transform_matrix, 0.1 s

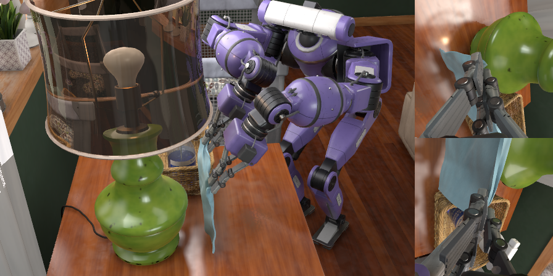R 775 41 888, 41 -40 -82, 59 -57 57, 3. L 908 176 888, 41 -39 -82, 58 -58 57, 0. Camera 1663 843 1652, -63 -57 -54, -66 75 -2
right matrix: 0.701 0.587 0.406 0.775 0.714 -0.574 -0.401 0.041 -0.002 0.571 -0.821 0.888; gripper: 0.003
left matrix: 0.701 0.585 0.408 0.908 0.713 -0.579 -0.395 0.176 0.005 0.568 -0.823 0.888; gripper: 0.000

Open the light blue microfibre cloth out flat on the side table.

right matrix: 0.701 0.586 0.406 0.775 0.713 -0.574 -0.402 0.041 -0.003 0.571 -0.821 0.888; gripper: 0.006
left matrix: 0.700 0.585 0.409 0.908 0.714 -0.578 -0.394 0.176 0.006 0.568 -0.823 0.888; gripper: 0.002
